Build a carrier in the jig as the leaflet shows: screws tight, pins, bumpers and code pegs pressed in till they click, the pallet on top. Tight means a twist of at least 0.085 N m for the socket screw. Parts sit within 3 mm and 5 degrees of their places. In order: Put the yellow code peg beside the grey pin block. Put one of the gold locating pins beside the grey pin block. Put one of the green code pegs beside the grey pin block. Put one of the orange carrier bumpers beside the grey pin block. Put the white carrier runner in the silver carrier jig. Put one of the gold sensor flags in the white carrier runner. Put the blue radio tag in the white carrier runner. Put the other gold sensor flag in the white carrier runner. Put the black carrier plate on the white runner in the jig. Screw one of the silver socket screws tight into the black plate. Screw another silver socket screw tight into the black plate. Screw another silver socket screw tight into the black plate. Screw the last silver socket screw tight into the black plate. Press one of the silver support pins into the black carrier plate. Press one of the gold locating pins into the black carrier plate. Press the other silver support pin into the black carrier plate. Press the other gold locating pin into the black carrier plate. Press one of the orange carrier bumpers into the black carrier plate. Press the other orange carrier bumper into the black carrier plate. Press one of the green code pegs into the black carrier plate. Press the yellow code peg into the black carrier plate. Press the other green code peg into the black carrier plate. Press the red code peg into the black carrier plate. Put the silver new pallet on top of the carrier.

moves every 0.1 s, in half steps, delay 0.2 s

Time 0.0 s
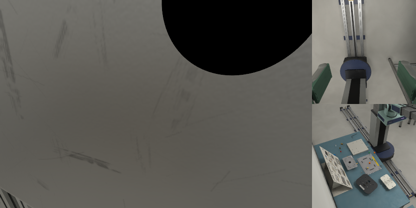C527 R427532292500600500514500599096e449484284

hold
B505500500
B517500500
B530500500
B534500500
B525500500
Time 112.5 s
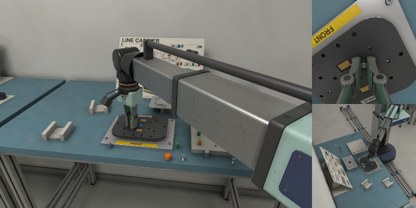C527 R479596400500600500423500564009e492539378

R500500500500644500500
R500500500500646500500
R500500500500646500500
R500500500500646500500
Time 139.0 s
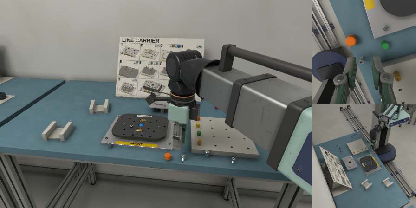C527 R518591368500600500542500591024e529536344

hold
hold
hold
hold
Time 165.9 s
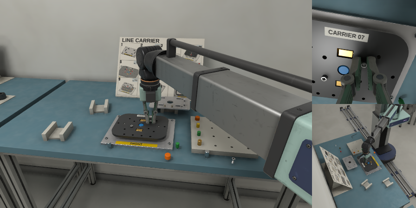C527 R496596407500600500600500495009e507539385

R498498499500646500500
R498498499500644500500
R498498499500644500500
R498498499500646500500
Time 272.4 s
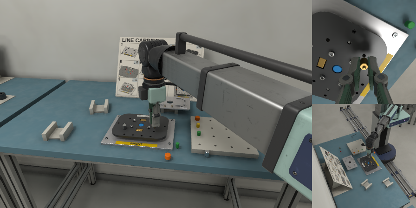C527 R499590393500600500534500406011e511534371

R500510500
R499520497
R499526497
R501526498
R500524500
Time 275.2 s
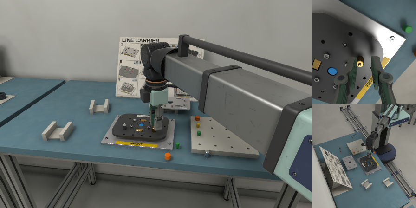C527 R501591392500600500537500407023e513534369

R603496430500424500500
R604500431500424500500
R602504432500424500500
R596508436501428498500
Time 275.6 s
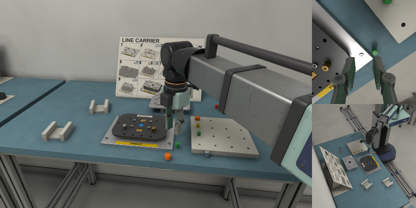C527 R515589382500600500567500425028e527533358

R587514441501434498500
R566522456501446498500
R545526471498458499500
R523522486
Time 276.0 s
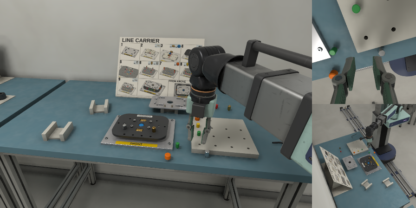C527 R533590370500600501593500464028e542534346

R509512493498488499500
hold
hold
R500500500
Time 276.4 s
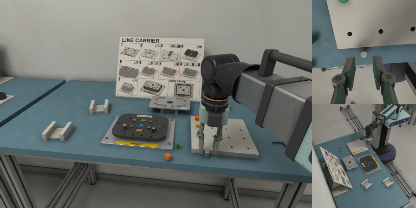C527 R539593366500600500598500482028e547537342

hold
R500506500
R499518502
R499530502
R499534502
R500530500
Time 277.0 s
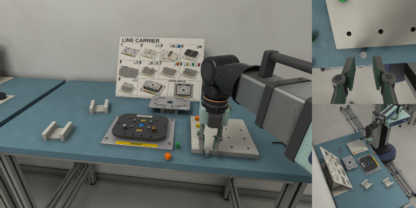C527 R539594366500600500598500483028e547538342

hold
hold
hold
R500500500500500500473
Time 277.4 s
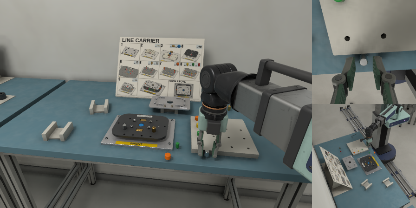C527 R539599366500600500598500483028e547542343

hold
hold
hold
hold
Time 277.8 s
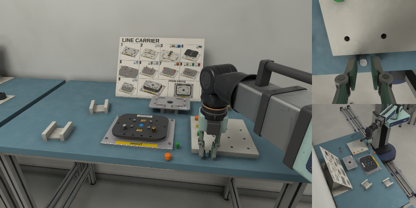C527 R539599366500600500598500483013e547542343

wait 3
R497480501
R493460506
R479442524
R462440545
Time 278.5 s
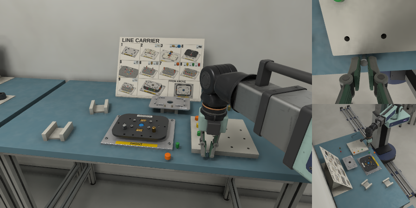C527 R539599366500600500598500483011e547541343

R439450570
R422466589
R411482600
R407494604
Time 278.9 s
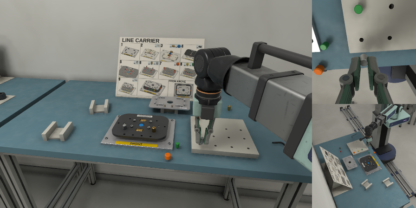C527 R534589372500600500598500483011e542534349

R407498604
R407500604502500501500
R411502600
R419506592
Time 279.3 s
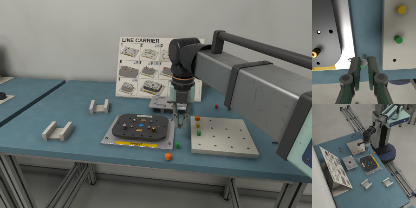C527 R521587387500600499598500483011e528532366

R435512573
R452516554
R473512530
hold
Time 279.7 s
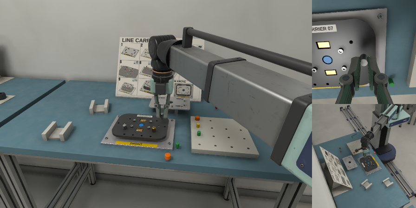C527 R505588405500600500598500483011e515532382

hold
hold
R500512500
R500520500
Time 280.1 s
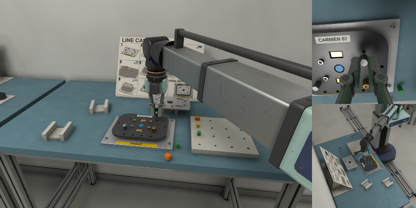C527 R501589409500600500598500483011e512533386

R500526500
R500526500
R502524501
R500524500
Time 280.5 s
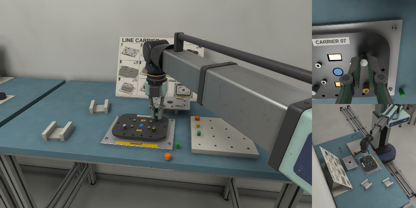C527 R502593409500600500598500483011e512536386

R499522502
hold
hold
R500506500
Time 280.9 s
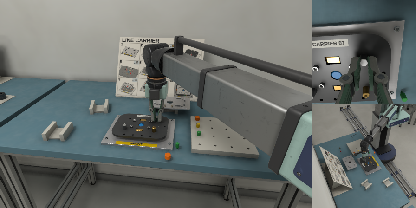C527 R502595408500600501598500483011e512538386

R500498500
R500496500
hold
hold
R500498500500500500514
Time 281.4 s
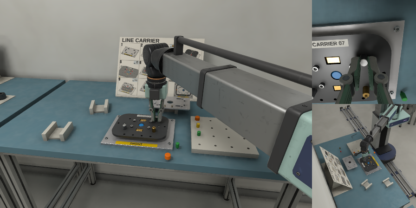C527 R501595409500600500598500483011e512538386

R500500500500500500511
hold
hold
hold
hold
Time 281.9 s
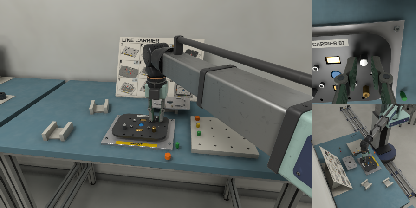C527 R501594409500600500598500483022e512538386

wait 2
R504488502
R507474503
R528466511
R551470519500500500504
R578480530
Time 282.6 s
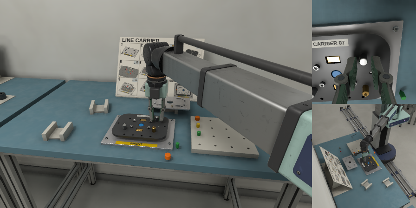C527 R502593409500600500598500483023e512537386

R599488539
R613494545
R621496548
R623498549
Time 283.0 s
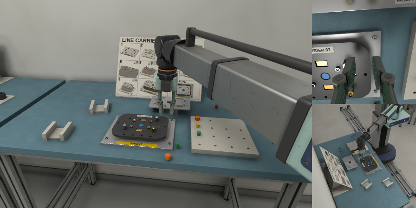C527 R513589413500600500598500483026e522533390

R623500549
R623500549
R623500549
R623500549
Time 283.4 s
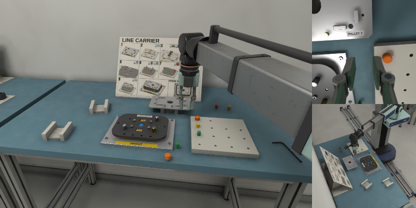C527 R530588420500600500598500483027e539532397

R623500547
R623502547
R622502546500500500504
R615506546
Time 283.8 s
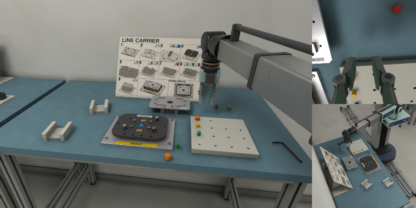C527 R553588429500600500598500483027e557532404

R604510541
R582518532501500498497
R558522522
R531518513
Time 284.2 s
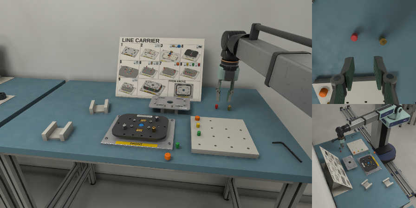C527 R573589437499600500598501483031e574533412

hold
R504502502
hold
hold
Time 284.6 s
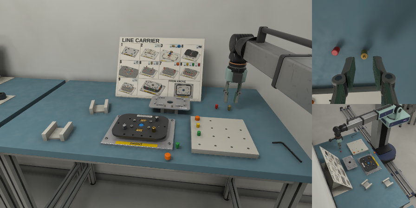C527 R581592440500600500599500483028e581536415

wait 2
R500514500
R499528502
R499540502
R499540502
R498530499
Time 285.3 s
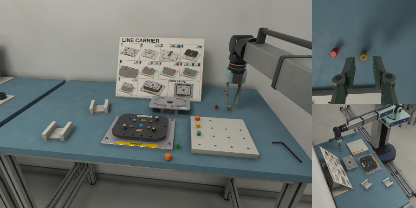C527 R581593440500600500598500483028e581537415

hold
hold
R500500500
R500500500500502500472
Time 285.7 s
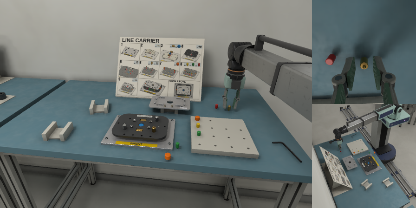C527 R580599440500600500598500483028e580542415

hold
hold
hold
hold
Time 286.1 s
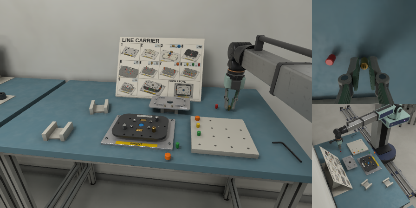C527 R580599440500600500598500482012e580542415

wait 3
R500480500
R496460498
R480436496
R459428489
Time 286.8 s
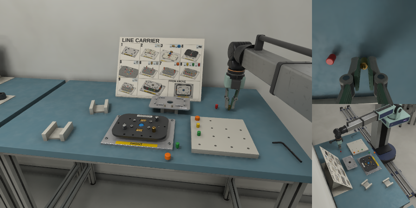C527 R580599440500600500598500482011e580542415

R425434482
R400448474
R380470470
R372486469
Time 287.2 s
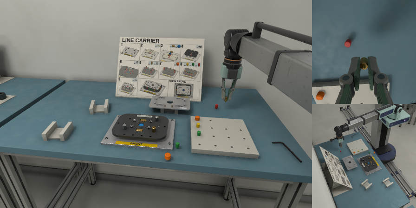C527 R573587438500600500598500482012e575532413

R369496467
R368500469
R368500469
R368500469
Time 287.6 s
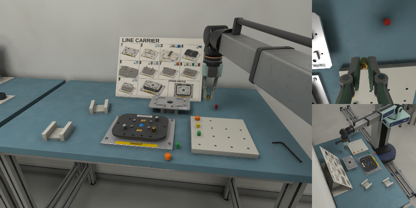C527 R554584433501600500598499482012e557529409

R369500467
R369500467
R369500467
R369500467
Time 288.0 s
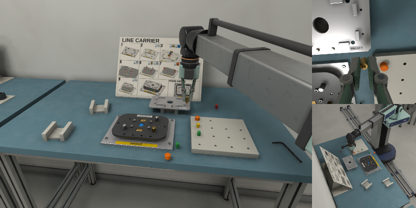C527 R529584427501600500598499482011e538529404

R367500466
R367500466
R366502468
R368504469
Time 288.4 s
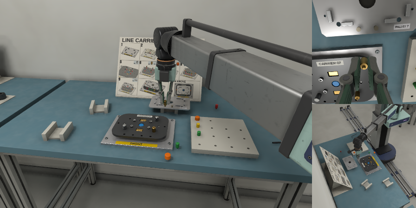C527 R507584422501600500598499482011e519529399

R376510470
R388516473
R416524478
R443530485
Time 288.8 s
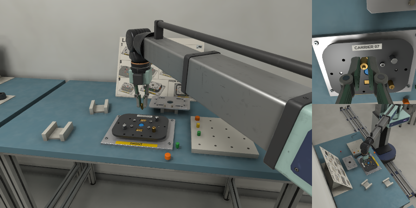C527 R488585417501600500598499482011e499529395

R471524492
hold
hold
hold
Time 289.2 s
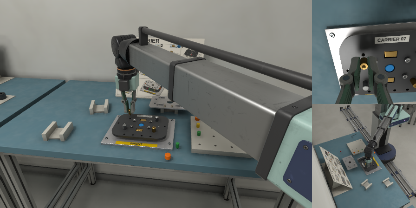C527 R476589414500600500598500482011e489533393

hold
R500510500500498500500
R500520500
R500526500
R500526500
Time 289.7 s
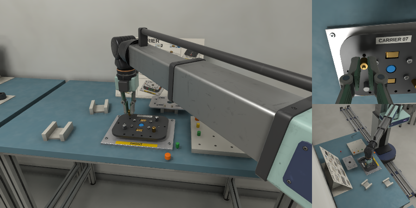C527 R476590414500600500598500482011e488534393

R501524498
R500524500
R500522500
hold
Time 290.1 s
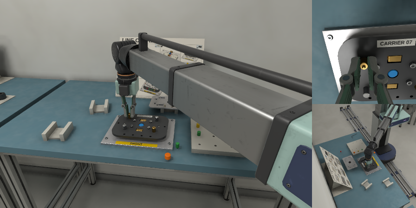C527 R476594414500600500598500483011e488537393

hold
R500504500
R500498500
R500496500
hold
